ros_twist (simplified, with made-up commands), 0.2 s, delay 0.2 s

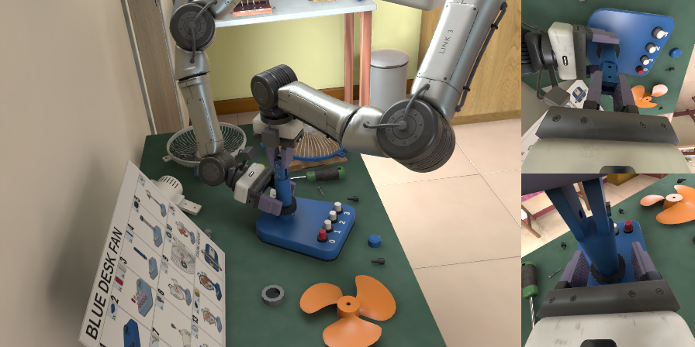R 323 -29 86, -45 85 -26, 89 46 0, 67. L 322 -28 192, -1 -1 -100, -46 89 0, 21. Base. Camera 898 770 812, -45 -70 -55, -80 59 -9

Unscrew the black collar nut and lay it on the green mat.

right_twist: {linear: {x: -0.005, y: 0.003, z: -0.001}, angular: {x: 0.00, y: 0.00, z: -0.83}}
right_gripper: {position: 0.067}
left_twist: {linear: {x: 0.000, y: 0.000, z: 0.000}, angular: {x: 0.00, y: 0.00, z: 0.00}}
left_gripper: {position: 0.000}
cmd_vel: {linear: {x: 0.000, y: 0.000}, angular: {z: 0.00}}
